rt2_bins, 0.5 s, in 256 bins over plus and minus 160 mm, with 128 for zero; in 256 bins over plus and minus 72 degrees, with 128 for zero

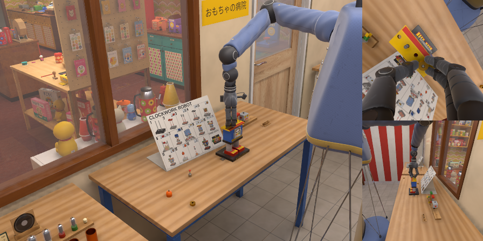R 590 -211 197, 0 -1 -100, -47 88 -1, 12, tips 0 -20 176, 15 13 177, -15 17 177. Base. Camera 20 1373 1000, 43 -80 -42, -89 -46 -5

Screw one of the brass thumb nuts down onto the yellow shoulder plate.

0 127 128 128 129 128 37 255 128 128 128 128 128 128 128 128 128 128 128 128
